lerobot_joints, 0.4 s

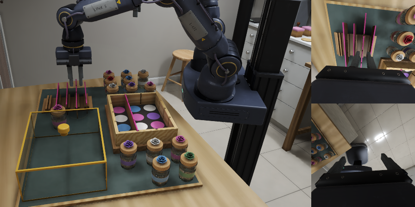R joints -12 13 11 91 -21 85 26, 414 -165 1124, 0 0 -100, 0 -100 0, 110. L joints 6 40 4 72 -24 69 -67, 567 285 958, 0 0 -100, -95 -31 0, 20. Torso joints 509. Base. Camera 266 1158 1384, 2 -87 -48, -100 -6 7
{"right_j1.pos": -12.0, "right_j2.pos": 12.6, "right_j3.pos": 10.5, "right_j4.pos": 91.0, "right_j5.pos": -20.9, "right_j6.pos": 84.9, "right_j7.pos": 25.9, "right_grip.pos": 100, "left_j1.pos": 6.3, "left_j2.pos": 39.9, "left_j3.pos": 3.7, "left_j4.pos": 71.9, "left_j5.pos": -24.2, "left_j6.pos": 68.9, "left_j7.pos": -66.6, "left_grip.pos": 18, "t1.pos": 509.1, "forward.pos": 0.0, "left.pos": 0.0, "turn_left.pos": 0.0}

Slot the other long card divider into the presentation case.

{"right_j1.pos": -12.0, "right_j2.pos": 12.6, "right_j3.pos": 10.5, "right_j4.pos": 91.0, "right_j5.pos": -20.8, "right_j6.pos": 84.9, "right_j7.pos": 25.8, "right_grip.pos": 100, "left_j1.pos": 6.7, "left_j2.pos": 41.2, "left_j3.pos": 3.5, "left_j4.pos": 72.7, "left_j5.pos": -24.5, "left_j6.pos": 66.4, "left_j7.pos": -66.3, "left_grip.pos": 18, "t1.pos": 509.1, "forward.pos": 0.0, "left.pos": -0.1, "turn_left.pos": 0.0}
